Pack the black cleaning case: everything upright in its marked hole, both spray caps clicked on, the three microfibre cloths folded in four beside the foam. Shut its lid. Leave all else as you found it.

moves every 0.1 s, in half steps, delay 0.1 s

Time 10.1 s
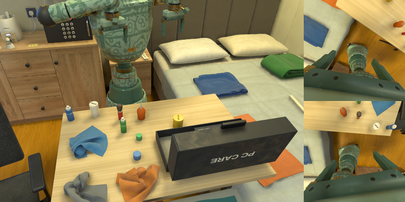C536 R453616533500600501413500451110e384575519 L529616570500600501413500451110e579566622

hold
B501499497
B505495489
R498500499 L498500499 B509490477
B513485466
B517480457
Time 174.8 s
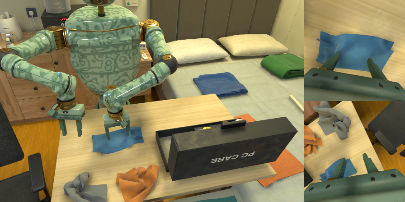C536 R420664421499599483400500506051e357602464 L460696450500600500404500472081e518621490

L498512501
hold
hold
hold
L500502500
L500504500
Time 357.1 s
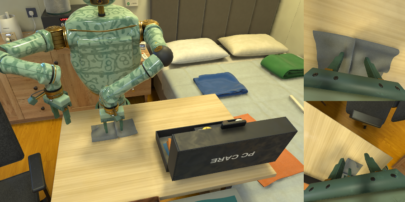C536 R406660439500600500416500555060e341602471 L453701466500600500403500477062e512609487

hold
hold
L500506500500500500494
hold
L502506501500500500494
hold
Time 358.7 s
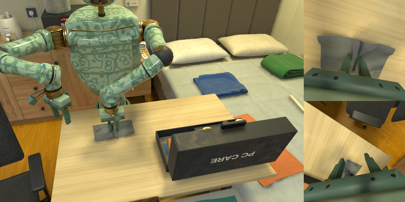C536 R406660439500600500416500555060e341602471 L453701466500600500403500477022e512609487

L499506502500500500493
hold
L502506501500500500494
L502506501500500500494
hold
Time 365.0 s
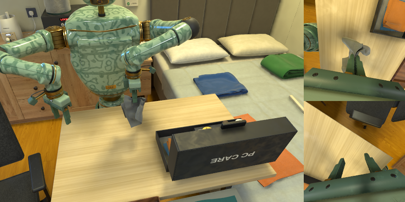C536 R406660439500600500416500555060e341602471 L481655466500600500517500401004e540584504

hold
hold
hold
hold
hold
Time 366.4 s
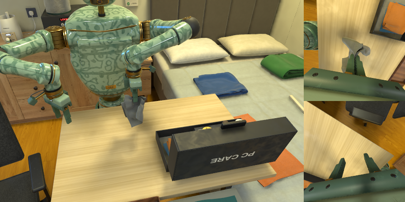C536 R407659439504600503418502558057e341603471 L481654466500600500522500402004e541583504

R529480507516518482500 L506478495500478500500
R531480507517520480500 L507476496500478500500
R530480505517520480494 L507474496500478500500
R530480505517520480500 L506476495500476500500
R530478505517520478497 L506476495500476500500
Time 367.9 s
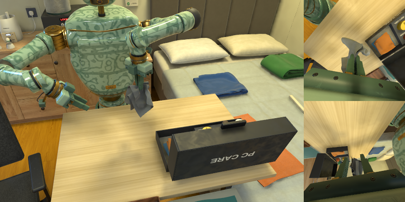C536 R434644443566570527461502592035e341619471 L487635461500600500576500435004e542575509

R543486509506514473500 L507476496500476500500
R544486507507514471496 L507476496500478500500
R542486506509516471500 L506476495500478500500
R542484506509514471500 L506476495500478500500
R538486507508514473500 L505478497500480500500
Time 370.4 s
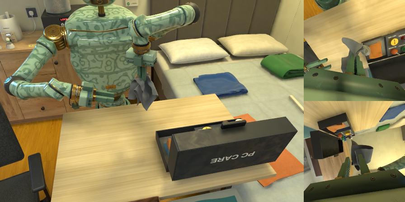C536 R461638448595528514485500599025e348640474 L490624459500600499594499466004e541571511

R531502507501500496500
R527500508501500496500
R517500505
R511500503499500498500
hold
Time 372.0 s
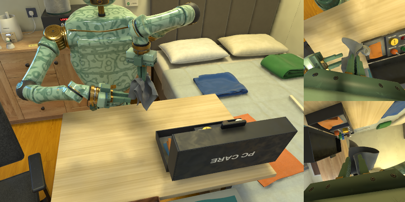C536 R478640451596524515485501599022e361643471 L490624459500600499594499466004e541571511

R508500502
hold
R501500502
hold
hold
R500498500500500500477
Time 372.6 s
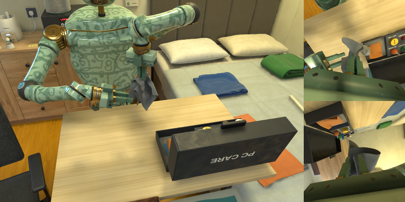C536 R479641451596524514485501599022e362643471 L490624459500600499594499466004e541571511

hold
hold
hold
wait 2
R495496503501500502500 L499498502501500502500
R493492504500500506500 L496494505500500506500
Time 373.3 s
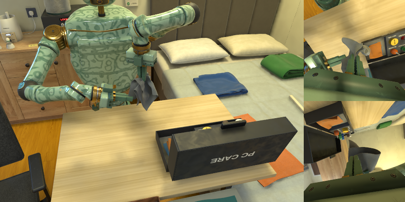C536 R479640451596524515485500599002e362643471 L490624459500600499594500466004e541571511

R488484507496500513500 L493490508496500513500
R481476509496500520500 L491486510496500520500
R478472512495500524500 L488484513497500524500
R474468511494500525500 L486482512494500525500
R471466512496500528500 L485480514494498527500
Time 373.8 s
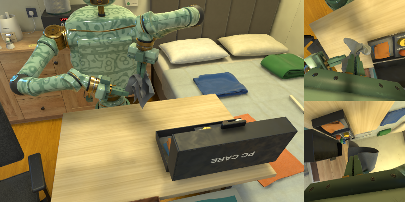C536 R474635453591540513485501599002e359633468 L487621461484599496593514465004e546574514

R471466512496500528500 L485480514496500528500
R473466513494500527500 L483482514496500528500
R472466510494500527500 L481484513496500528500
R471468512496500528500 L481484513496500528500
R473468513496500528500 L481484513496500528500
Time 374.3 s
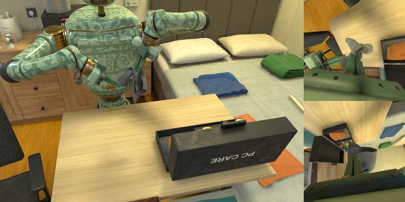C536 R466626456577563510485503599002e357615464 L482616464459591491586535464004e555581519

R473466513496498528500 L481484513496500528500
R473466513496498528500 L479484513494500527500
R473466513494500527500e506464500 L477484514494500527500e519524518
R473466513494500527500e513436506 L477484514496500528500
R474466511496500528500 L478486512496500528500
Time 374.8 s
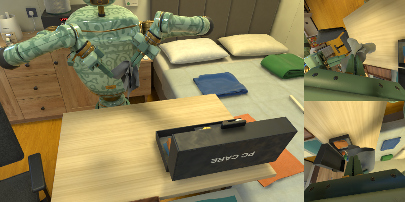C536 R459617459559581507484504599002e359599464 L477612468437577486575554462004e561589523

R474466511496500528500 L478486512496500528500
R476470511495500524500 L478488510494500525500
R480474511496500522500 L481488509496502522500
R485482508497500516500 L485492508497502516500
R491488503497500510500 L492496506499500510500
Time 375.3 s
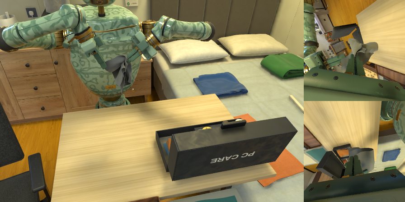C536 R452609461539592503483504598002e363582467 L471609470422560483561568459004e564596527

R496494501499500504500
hold
L500498500
hold
L499498502
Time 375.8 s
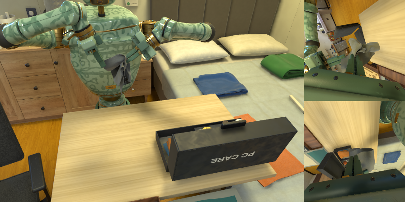C536 R451608461536593502483505598002e364579468 L470609470420558483559570459004e565597527

hold
hold
hold
L499500502500500500536
hold
hold
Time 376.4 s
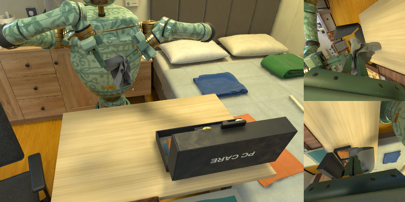C536 R452608461536593502483505598002e364579468 L470609470420558483559569459030e565597527

L500498500
hold
hold
hold
hold
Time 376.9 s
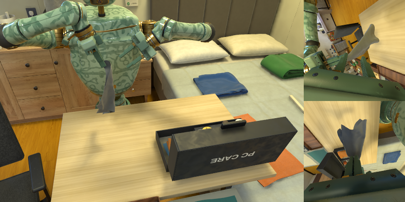C536 R452608461536593502483505598002e364579468 L470609470420558483559570459040e565597527

hold
hold
hold
hold
hold
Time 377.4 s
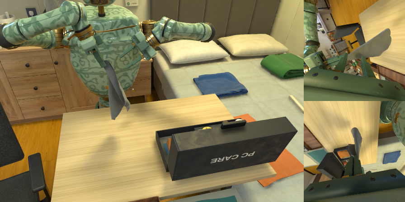C536 R452608461536593502483505598002e364579468 L470609470420558483559570459040e565597527

hold
hold
hold
hold
hold
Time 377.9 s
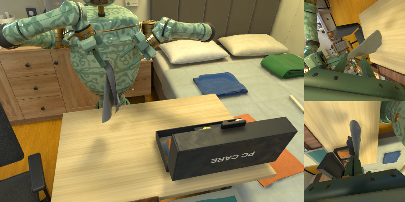C536 R452608461536593502483505598002e364579468 L470609470420558483559570459040e565597527

L505496504
L513490504
R499500504499500502500 L523482507
R499500504501500504500 L533476508
R499500504500500506500 L541476508496502501500
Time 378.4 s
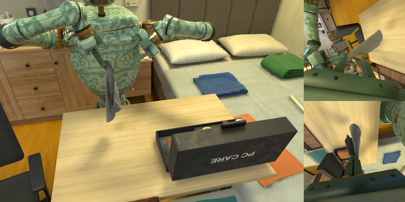C536 R451608461535594502483504598002e364579468 L474606471420558483559570459040e566597529

R499500502500500506500 L544482507493506502500
R499498502500502506500 L538500505489510501500
R499498502 L531520501483514501500
R499500504501500504500 L526536497478518504500
R499502504500500506500 L520546496475520505500
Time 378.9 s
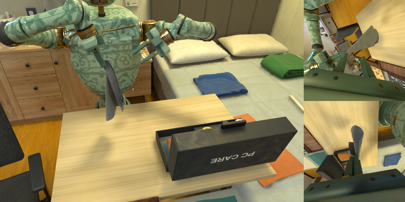C536 R451608462530595502483503599002e366577468 L484606472418554484554565446040e569600536

R499500504500502506500 L521552494475520505500
R499498504500502506500 L521552494474522503497
L520552496472522502500
R498500501501500504500 L520552496474520505500
R497502503500500506500 L520554496474520505500
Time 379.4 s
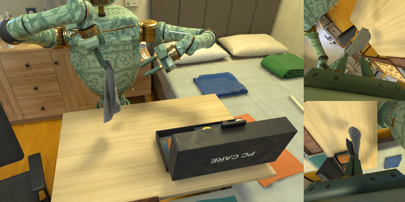C536 R451609462525597502484502599002e368575469 L490621471413548488538551422037e571609540

R499500504500500506500 L522554496472522504500e501518504
R499500504500500506500 L522552496472522504500
L520552496474522505500
R499500502499502504500 L520552496474522503500
R499500504500502506500 L520554496474522503497
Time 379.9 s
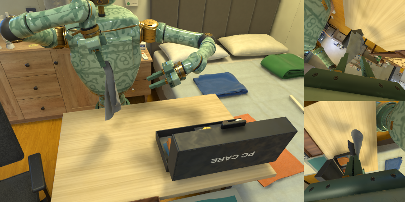C536 R451609463520598502485501599002e370573469 L497637469409541496516527405037e571617540

R499500504500500506500 L520552496474522505500
R499500504500500506500 L520552496472520504500
L518548497474518503500
R499498504501500504500 L515540498479516502500
L511528497485512502500
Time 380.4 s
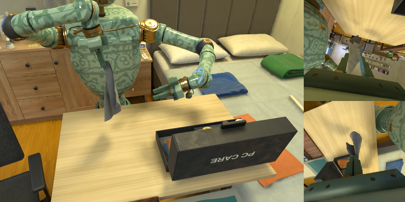C536 R450609463515599502485500599002e372572470 L502650468408538503499506400034e569622537

L507518498491508502500
hold
hold
L499498502
hold
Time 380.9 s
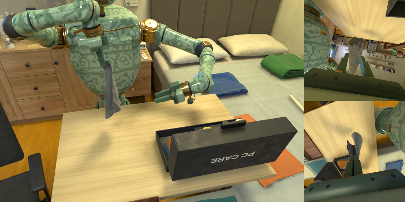C536 R450609463514599503485500599002e373571470 L503653468407537506494500400034e568624536

hold
hold
hold
hold
hold
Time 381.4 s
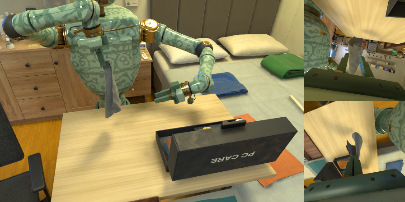C536 R450609463514599503485500599002e373571470 L503653468407537506494500400034e568624536

hold
hold
hold
hold
hold
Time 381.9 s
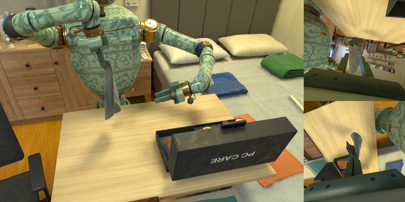C536 R450609463514599503485500599002e373571470 L503653468407537506494500400034e568624536

hold
hold
hold
hold
hold
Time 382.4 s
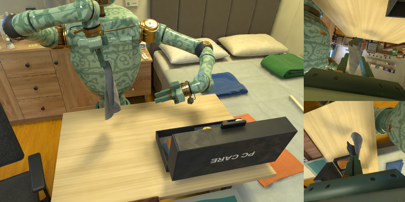C536 R450609463514599503485500599002e373571470 L503653468407537506494500400034e568624536

hold
hold
hold
hold
hold
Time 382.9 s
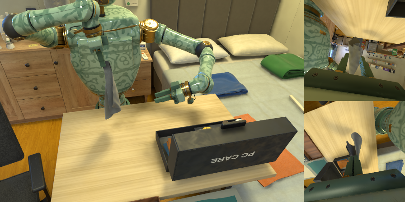C536 R450609463514599503485500599002e373571470 L503653468407537506494500400034e568624536

hold
hold
hold
hold
hold
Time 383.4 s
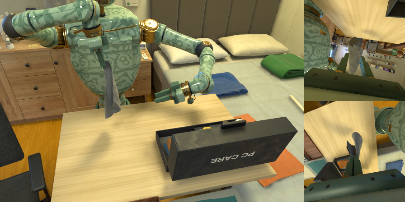C536 R450609463514599503485500599002e373571470 L503653468407537506494500400034e568624536

hold
hold
hold
hold
hold
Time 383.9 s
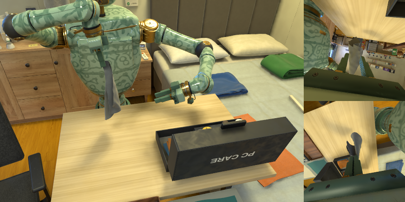C536 R450609463514599503485500599002e373571470 L503653468407537506494500400034e568624536

hold
hold
hold
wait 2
R499500502500498500500
R499500502499494502500
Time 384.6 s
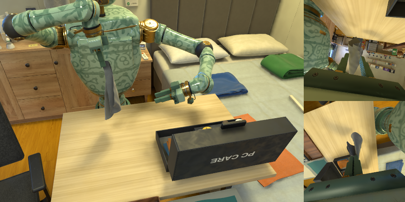C536 R450609463514599503485500599002e373571470 L503653468407537506494500400034e568624536

R499498502499488502500
R501498502498484499500
R501498502498480499500
R501498502499474502500
R501498502499474502500
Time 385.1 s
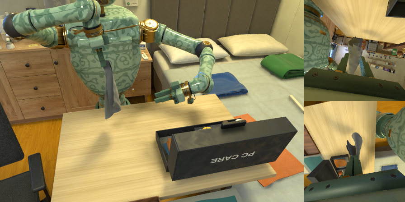C536 R451609464513599503470500595002e374571470 L503653468407537506494500400034e568624536

R501498502499474502500
R501498502498474501500
R501498502498474501500
R501498502499474502500
R501498502500474500500
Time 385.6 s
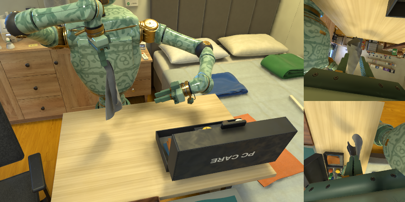C536 R451609464510599505447501585002e376569471 L503653468407537506494500400034e568624536

R501498502498476499500
R499498502498476501500
R501498504499474502500
R501498502499474502500
R501498502499474502500
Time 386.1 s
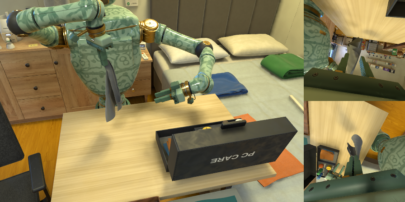C536 R452609464507600507427501568002e378568472 L503653468407537506494500400034e568624536

R501498502499474502500
R501498502498474501500
R501498502498474501500
R501498502500476500500
R501498502500476500500
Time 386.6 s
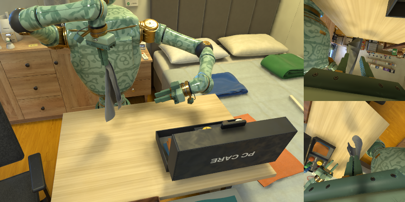C536 R452608465505600507413500550002e379567472 L503653468407537506494500400034e568624536

R499498502498474501500
R501498502498474501500
R501498502499476502500
R499498502499480502500
R499498502500486500500
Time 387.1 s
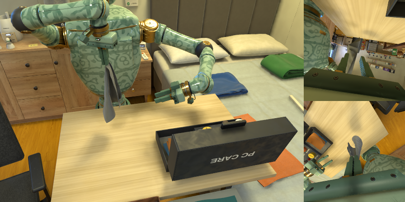C536 R453608465502600507404500528002e381566473 L503653468407537506494500400034e568624536

R499498502500492500500
hold
hold
hold
hold
hold
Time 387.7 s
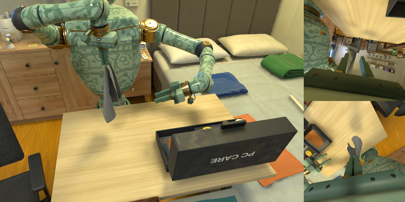C536 R452608465501600507403500524002e382565473 L503653468407537506494500400034e568624536

hold
hold
hold
hold
hold
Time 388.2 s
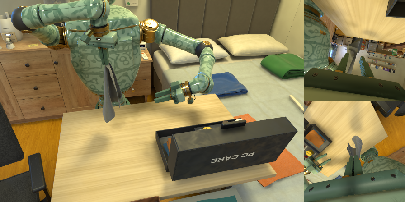C536 R452608465501600507403500524002e382565473 L503653468407537506494500400034e568624536

hold
hold
hold
hold
hold
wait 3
